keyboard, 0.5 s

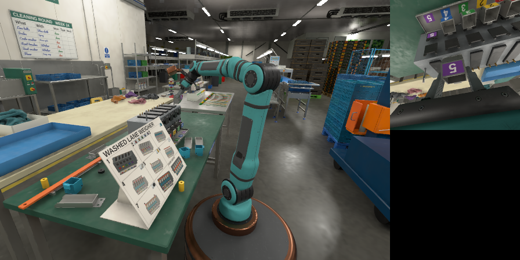R -109 227 1312, -55 82 15, -27 0 -96, 49. Base. Camera 531, 1 34 94, 100 -2 0

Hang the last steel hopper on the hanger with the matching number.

> d46 f83 w40 x10
